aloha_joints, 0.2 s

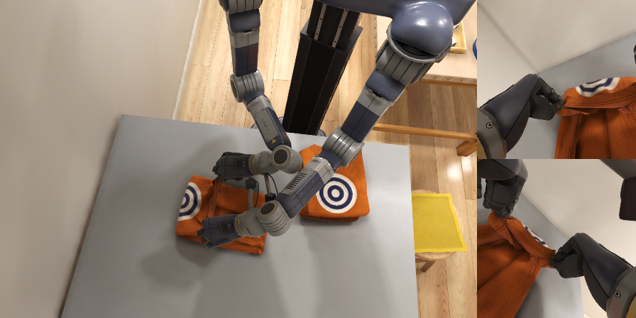R joints -44 20 -6 78 -55 -116 92, 417 -85 874, 8 -33 -94, 45 -83 33, 0, tips 12 48 121, 21 43 123, 1 53 128, -12 47 122, -28 49 110. L joints -11 28 -3 67 43 -56 -43, 568 -44 872, 8 -33 -94, -64 70 -30, 0, tips 12 -42 123, 21 -47 124, 4 -53 127, -12 -47 121, -28 -49 109. Torso joints 639. Base. Camera 702 146 1890, -33 -20 -92, -49 87 -1
[-0.198, 0.483, -0.052, 1.177, 0.759, -0.982, -0.754, 0.00, 0.012, -0.042, 0.123, 0.021, -0.047, 0.124, 0.004, -0.053, 0.127, -0.012, -0.047, 0.121, -0.028, -0.049, 0.109, -0.766, 0.350, -0.100, 1.363, -0.959, -2.020, 1.602, 0.00, 0.012, 0.048, 0.121, 0.021, 0.043, 0.123, 0.001, 0.053, 0.128, -0.012, 0.047, 0.122, -0.028, 0.049, 0.110, 0.639, 0.000, 0.000, 0.000]

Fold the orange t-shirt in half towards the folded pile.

[-0.210, 0.497, -0.056, 1.154, 0.750, -0.969, -0.744, 0.00, 0.022, -0.082, 0.098, 0.018, -0.025, 0.112, 0.005, -0.037, 0.118, -0.012, -0.048, 0.121, -0.028, -0.049, 0.109, -0.752, 0.340, -0.094, 1.373, -0.957, -2.003, 1.592, 0.00, 0.021, 0.081, 0.099, 0.018, 0.025, 0.112, 0.006, 0.036, 0.118, -0.012, 0.047, 0.122, -0.028, 0.049, 0.110, 0.639, -0.008, 0.025, 0.002]
